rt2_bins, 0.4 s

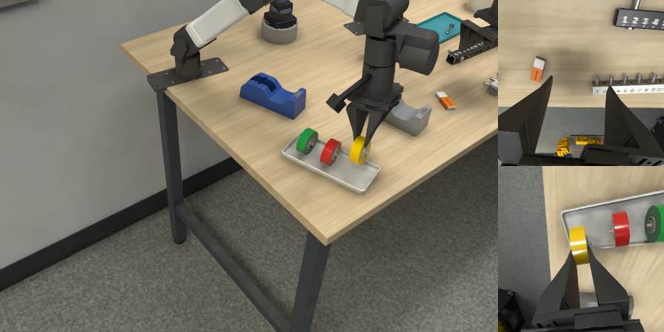R 535 -145 93, 17 -1 -99, -89 -44 -15, 18. L 393 296 114, 3 -1 -100, 5 100 -1, 75. Camera 1058 -702 724, -62 37 -70, 48 88 4

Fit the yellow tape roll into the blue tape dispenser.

0 98 125 155 135 127 80 210 128 128 128 128 128 128 0
